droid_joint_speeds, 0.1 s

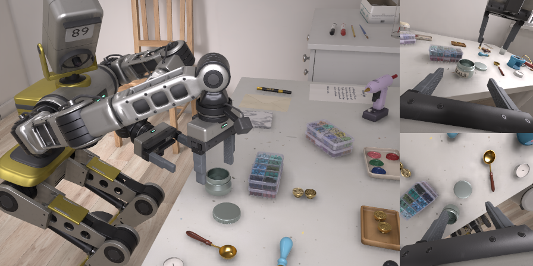R joints 117 30 -98 44 -78 111 -141, 552 -304 118, 0 0 -100, -41 -91 0, 80. L joints 111 -11 -104 104 -155 85 -68, 443 -185 56, 92 -35 -17, -35 -94 0, 96. Torso joints 83. Camera 735 -990 593, -26 84 -48, 96 28 -4

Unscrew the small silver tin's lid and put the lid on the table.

done
